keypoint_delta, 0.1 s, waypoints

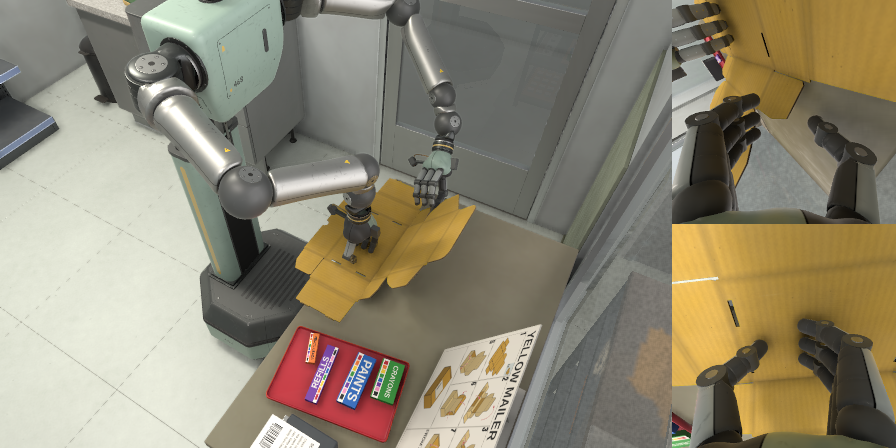R 33 1074 802, 1 100 1, 55 -1 83, 35, tips 0 -28 143, 23 24 145, 0 25 145, -23 24 145. L 240 1044 944, -24 55 -80, 58 74 34, 55, tips 0 37 145, 23 -36 147, 0 -36 147, -23 -35 146. Base. Camera 1934, -2 77 64, 100 3 0

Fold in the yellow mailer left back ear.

R499510500504501507499499500t500504501i500502501m500500501r500501501 L490500488500499499500499499t500500500i500500500m500500500r500500500 B500500500
